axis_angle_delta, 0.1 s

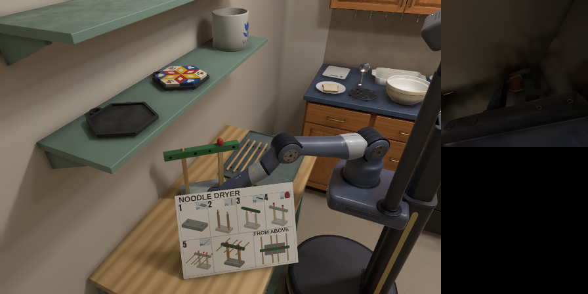R 460 560 884, -48 76 -44, 85 53 -1, 30. Base. Camera 142 1182 1865, 37 -73 -58, -90 -44 -2

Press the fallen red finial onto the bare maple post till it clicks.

position: 1.1 -1.8 1.4; rotation: 0.30 -0.36 0.88 0.1; gripper: 1.8
base: 0.0 0.0 0.0
